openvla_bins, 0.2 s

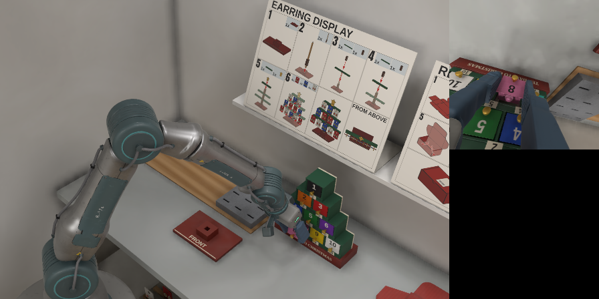R 175 214 1685, 30 50 81, -73 -43 53, 42. Base. Camera 1277, 0 -78 -62

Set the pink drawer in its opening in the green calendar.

131 127 130 128 128 128 110 128 128 128
